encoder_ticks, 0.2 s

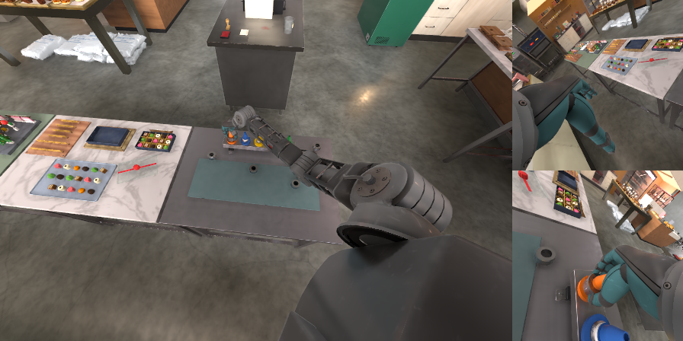R joints 23 27 8 64 28 -56 -11, 617 -513 82, -1 0 -100, 99 -15 -1, 38, tips 14 19 124, 24 72 126, 6 72 125, -10 40 61. L joints 50 50 -26 114 51 -98 35, 553 292 437, 0 0 -100, -100 0 0, 96, tips 15 12 123, 21 -106 124, 4 -106 125, -12 -107 122. Torso joints 497. Base. Head -60 62. Camera 192 -56 818, 24 -41 -88, -86 -50 0
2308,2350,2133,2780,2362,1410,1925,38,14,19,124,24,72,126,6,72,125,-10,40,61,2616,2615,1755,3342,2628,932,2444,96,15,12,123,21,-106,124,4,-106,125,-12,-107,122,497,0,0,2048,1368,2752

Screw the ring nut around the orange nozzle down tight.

2307,2274,2156,2825,2069,1371,2282,23,18,47,117,22,59,122,6,58,121,-10,41,58,2616,2615,1755,3342,2627,932,2443,96,15,12,123,21,-106,124,4,-106,125,-12,-107,122,497,0,0,2048,1369,2752
